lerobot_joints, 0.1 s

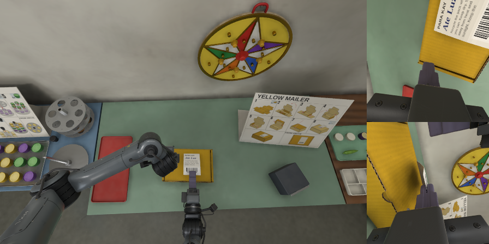R joints -29 3 -50 83 54 21 -80, 284 -41 128, 98 -2 -21, 21 -1 98, 0. L joints 31 24 -67 103 -77 -69 55, 364 61 148, 31 0 -95, -95 0 -31, 0. Torso joints 610. Base. Head 0 69. Camera 216 0 937, 36 0 -93, 0 -100 0
{"right_j1.pos": -28.6, "right_j2.pos": 3.2, "right_j3.pos": -50.4, "right_j4.pos": 83.3, "right_j5.pos": 54.2, "right_j6.pos": 20.6, "right_j7.pos": -80.2, "right_grip.pos": 0, "left_j1.pos": 30.8, "left_j2.pos": 23.7, "left_j3.pos": -67.5, "left_j4.pos": 102.6, "left_j5.pos": -77.4, "left_j6.pos": -68.7, "left_j7.pos": 54.8, "left_grip.pos": 0, "t1.pos": 610.0, "forward.pos": 0.0, "left.pos": 0.0, "turn_left.pos": 0.0, "pan.pos": 0.1, "tilt.pos": 68.7}

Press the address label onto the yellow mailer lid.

{"right_j1.pos": -28.3, "right_j2.pos": 3.1, "right_j3.pos": -50.0, "right_j4.pos": 82.5, "right_j5.pos": 54.0, "right_j6.pos": 20.9, "right_j7.pos": -79.7, "right_grip.pos": 0, "left_j1.pos": 31.2, "left_j2.pos": 21.0, "left_j3.pos": -67.9, "left_j4.pos": 100.1, "left_j5.pos": -78.1, "left_j6.pos": -69.6, "left_j7.pos": 54.9, "left_grip.pos": 0, "t1.pos": 609.9, "forward.pos": 0.0, "left.pos": -0.1, "turn_left.pos": 0.0, "pan.pos": 0.2, "tilt.pos": 68.6}
